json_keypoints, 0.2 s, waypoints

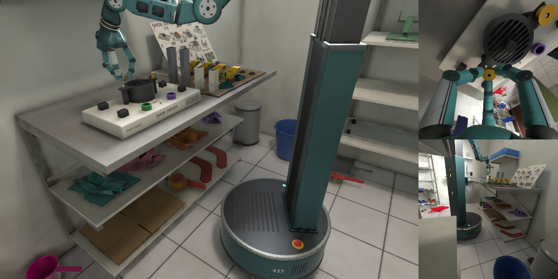R 603 111 952, -12 3 -99, -96 25 13, 20, tips 0 -18 151, 18 11 152, -14 8 151. Base. Camera 204 947 1199, 10 -86 -50, -99 -10 -2
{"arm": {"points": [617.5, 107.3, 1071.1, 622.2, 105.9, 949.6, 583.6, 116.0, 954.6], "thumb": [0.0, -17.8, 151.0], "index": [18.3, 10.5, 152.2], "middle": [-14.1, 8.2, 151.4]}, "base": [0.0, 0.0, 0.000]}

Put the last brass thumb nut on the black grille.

{"arm": {"points": [615.8, 113.6, 1067.4, 617.2, 111.2, 946.8, 592.8, 117.7, 949.1], "thumb": [1.0, -6.7, 145.4], "index": [-1.7, -1.4, 140.2], "middle": [1.9, 5.2, 143.4]}}
